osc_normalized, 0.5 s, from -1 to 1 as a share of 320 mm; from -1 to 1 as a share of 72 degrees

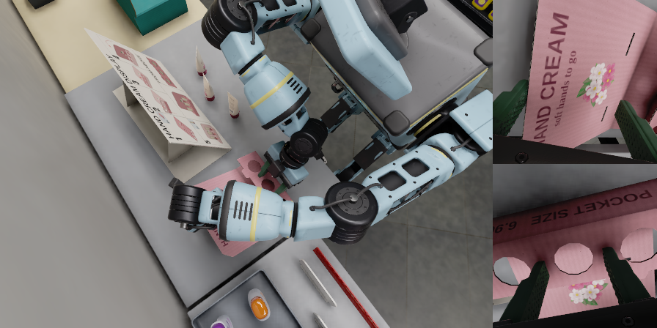R 443 60 72, 47 0 -88, -1 100 -1, 58. L 607 61 100, -20 1 -98, -98 -2 20, 90. Base. Camera 612 247 920, -16 -30 -94, -84 54 -3

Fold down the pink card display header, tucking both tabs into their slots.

[0.000, 0.000, 0.000, 0.000, 0.000, 0.000, -0.05, -0.140, -0.003, 0.179, 0.002, 0.154, 0.004, 0.09, 0.000, 0.000, 0.000]
